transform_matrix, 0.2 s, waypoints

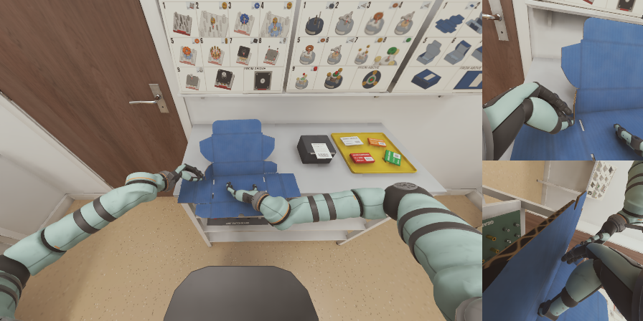R 443 -4 12, 87 4 -50, -2 100 6, 80, tips 12 -7 102, 18 83 105, 3 90 105. L 457 153 54, 11 -75 -65, -97 -23 11, 2, tips 13 -32 104, 18 -46 105, 3 -47 105. Base. Head 0 45. Camera 114 1 549, 65 0 -76, 0 -100 0
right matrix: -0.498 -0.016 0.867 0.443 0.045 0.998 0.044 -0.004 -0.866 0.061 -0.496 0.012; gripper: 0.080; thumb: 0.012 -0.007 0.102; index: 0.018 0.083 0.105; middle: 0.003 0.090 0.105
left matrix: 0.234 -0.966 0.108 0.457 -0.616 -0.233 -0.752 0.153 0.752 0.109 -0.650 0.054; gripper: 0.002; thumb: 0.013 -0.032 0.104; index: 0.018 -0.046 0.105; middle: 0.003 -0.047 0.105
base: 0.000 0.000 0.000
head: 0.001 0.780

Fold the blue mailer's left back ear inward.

right matrix: -0.504 -0.013 0.864 0.444 0.035 0.999 0.035 -0.005 -0.863 0.048 -0.503 0.006; gripper: 0.065; thumb: 0.017 -0.005 0.103; index: 0.022 0.074 0.107; middle: 0.003 0.089 0.105
left matrix: 0.234 -0.966 0.106 0.458 -0.616 -0.232 -0.753 0.153 0.752 0.111 -0.650 0.053; gripper: 0.003; index: 0.018 -0.047 0.105
